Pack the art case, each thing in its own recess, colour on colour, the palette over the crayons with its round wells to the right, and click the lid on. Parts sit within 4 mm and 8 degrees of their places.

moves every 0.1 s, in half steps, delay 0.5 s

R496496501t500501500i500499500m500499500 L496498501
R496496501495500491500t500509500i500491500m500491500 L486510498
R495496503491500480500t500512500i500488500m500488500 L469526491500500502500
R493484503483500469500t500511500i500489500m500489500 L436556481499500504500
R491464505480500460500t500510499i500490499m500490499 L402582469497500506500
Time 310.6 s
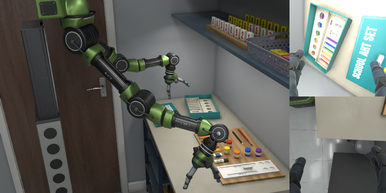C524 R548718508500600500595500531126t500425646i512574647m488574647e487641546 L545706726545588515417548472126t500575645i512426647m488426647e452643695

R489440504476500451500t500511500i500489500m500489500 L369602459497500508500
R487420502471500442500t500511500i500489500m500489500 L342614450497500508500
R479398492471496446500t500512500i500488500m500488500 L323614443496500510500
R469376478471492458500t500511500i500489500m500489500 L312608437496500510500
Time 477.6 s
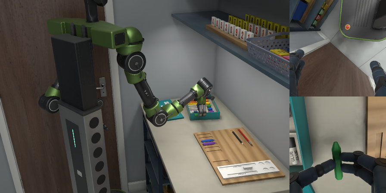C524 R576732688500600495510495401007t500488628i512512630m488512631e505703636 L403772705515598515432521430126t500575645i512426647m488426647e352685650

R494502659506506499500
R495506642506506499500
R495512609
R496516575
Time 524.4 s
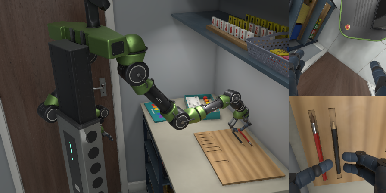C524 R624736638495600500401495486016t500483629i512516631m488516630e531690603 L416772672516598514426521436126t500575645i512426647m488426647e359685622

R498526499
hold
hold
hold
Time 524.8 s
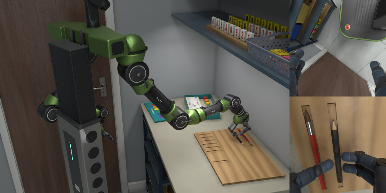C524 R624744638494600499401494486014t500484629i512515631m488515630e531691603 L416772672516598514426521436126t500575645i512426647m488426647e359685622

Rt500498502
hold
hold
Rt500503502i500495500m500495500
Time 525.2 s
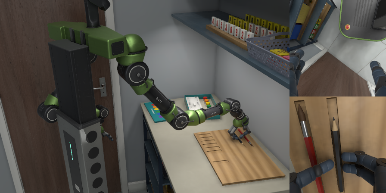C524 R625749638495600500401495486013t500485628i512515631m488515630e531691603 L415772672516598514426521436126t500575645i512426647m488426647e359685622

hold
Rt500503501i500495500m500495500
Rt500504501i500495500m500495500
Ri500499500m500499500
Rt500499501
Rt500500499i500498498m500498498
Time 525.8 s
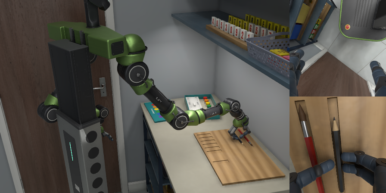C524 R625749639496600500401496486010t500487628i512513631m488513630e531691603 L416772672516598514426521436126t500575645i512426647m488426647e359685622

Rt500501499i500497498m500497498
R496502500
R496494500i500497499
R496484500t500502500m500497499
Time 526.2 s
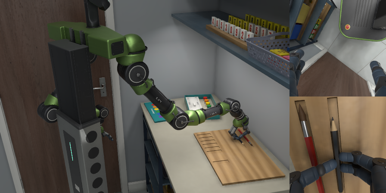C524 R625749639495600500401495486003t500490629i512510631m488511631e531691603 L415772672516598514426521436126t500575645i512426647m488426647e359685622

R496472500
R492448505499502502500
R483416515499508509500
R462402538498516518500
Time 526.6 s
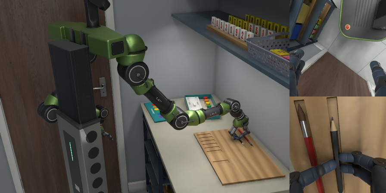C524 R625749639495600500401495486003t500490628i512510630m488510630e531691603 L416772672516598514426521436126t500575645i512426647m488426647e359685622

R437402567499528532500
R413426594498536544500
R398454611499542551500
R393478615500542552500
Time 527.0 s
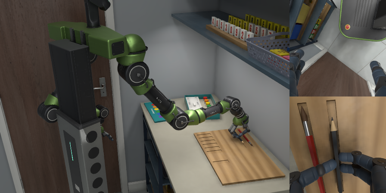C524 R624745639494600499401494486003t500490628i512510631m488510631e530691603 L416772672516598514426521436126t500575645i512426647m488426647e359685622

R396494610503540549500
R410506590505534541500
R433514566505526529500
R456516541504518519500
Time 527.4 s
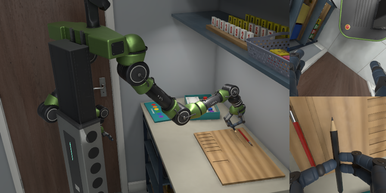C524 R615731649479598501402479500003t500490628i512510631m488510631e533687608 L416772672516598514426521436126t500575645i512426647m488426647e359685622

R476510523
R489506510
hold
hold
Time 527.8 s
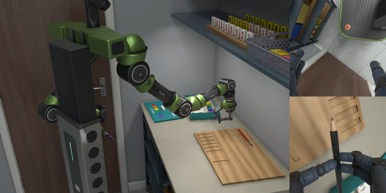C524 R600731665456590509412455518003t500490628i512510631m488510631e536681616 L416772672516598514426521436126t500575645i512426647m488426647e359685622

hold
hold
hold
hold
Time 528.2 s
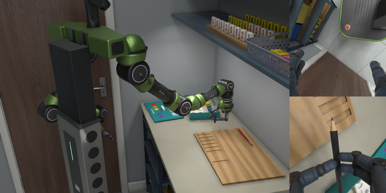C524 R596732669452587513416450523003t500490628i512510631m488510631e536680618 L416772672516598514426521436126t500575645i512426647m488426647e359685622

R499498497
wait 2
B502503504
B509512514
B518524528
B527537542
B532545552
B534550556
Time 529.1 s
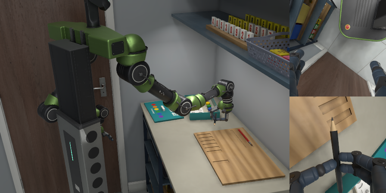C524 R596732669452587513416450523003t500490628i512510631m488510631e536680618 L416772672516598514426521436126t500575645i512426647m488426647e359685622

B533548555
B530543549
B523532539
B515520525
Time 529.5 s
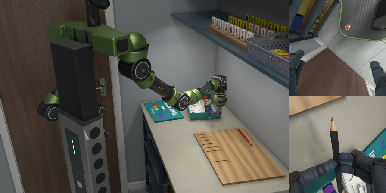C524 R589732696451586509415450515003t500490628i512510631m488510631e534680636 L409772683515598515432521430126t500575645i512426647m488426647e358685627

hold
hold
hold
hold
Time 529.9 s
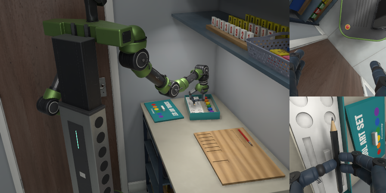C524 R570733744450587501413450502003t500490628i512510631m488510631e526680676 L395772704513598517443521421126t500575645i512426647m488426647e352685640

hold
hold
hold
hold
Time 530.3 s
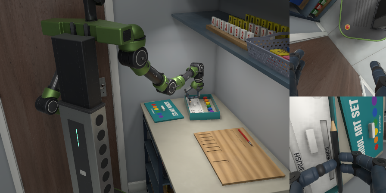C524 R567732751450587500413450500003t500490628i512510631m488510631e522680686 L392772706512598517445521419126t500575645i512426647m488426647e350684643

hold
R500512497503502500500
R500524497
R500536500503502500500
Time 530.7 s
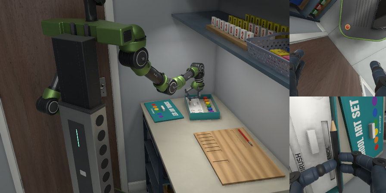C524 R567733752450587500413450500003t500490628i512510631m488510631e523680687 L392772707512598517445521419126t500575645i512426647m488426647e351685643

R500538500
R499534499
R499526499t500503498i500497498
R499514499501500499500
